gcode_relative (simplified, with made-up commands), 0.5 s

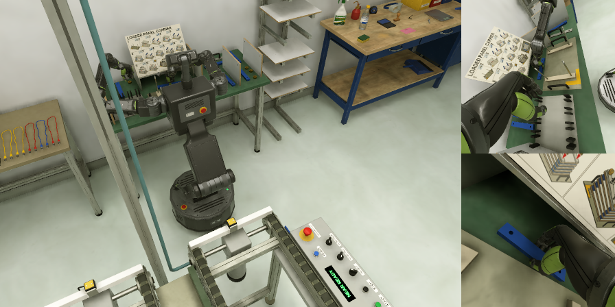R 628 -49 865, 0 0 -100, 100 -3 0, 24, tips 17 28 124, 20 67 125, 4 66 125, -13 64 122, -27 63 109. L 427 268 1145, 1 0 -100, -45 89 -1, 26, tips 15 -26 125, 21 -67 125, 4 -68 125, -12 -68 122, -27 -70 110. Base. Camera -1588 517 2442, 61 -30 -73, -45 -89 -1

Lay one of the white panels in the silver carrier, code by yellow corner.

T1 G91 G1 X-14.1 Y0.7 Z23.2 A-0.3 B-2.5 C0.0 S9.5
T1 M100 (thumb) -1.4 -7.4 4.3
T1 M100 (index) -0.3 4.2 2.1
T1 M100 (middle) -0.2 2.1 1.2
T1 M100 (ring) 0.0 1.0 0.0
T2 G91 G1 X44.6 Y-11.4 Z-11.4 A-0.1 B0.1 C0.8 S26.2
